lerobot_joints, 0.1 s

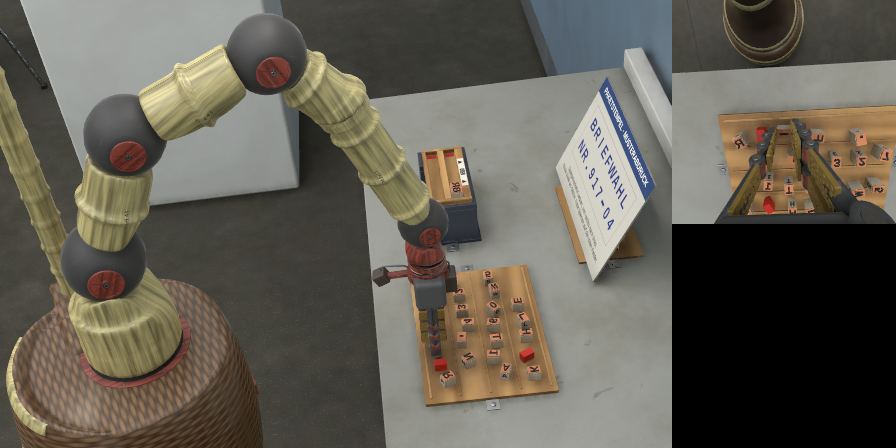R joints 11 23 37 97 0 22 12, 524 -95 37, 0 0 -100, 39 92 0, 21. Torso joints 278. Camera 6 -1232 1385, 24 73 -64, 90 -41 -13
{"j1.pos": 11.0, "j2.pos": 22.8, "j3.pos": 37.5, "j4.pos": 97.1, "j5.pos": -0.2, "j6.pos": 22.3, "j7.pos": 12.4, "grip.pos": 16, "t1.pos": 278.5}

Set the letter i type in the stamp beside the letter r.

{"j1.pos": 11.0, "j2.pos": 22.7, "j3.pos": 37.4, "j4.pos": 97.2, "j5.pos": -0.2, "j6.pos": 22.5, "j7.pos": 12.4, "grip.pos": 10, "t1.pos": 278.5}
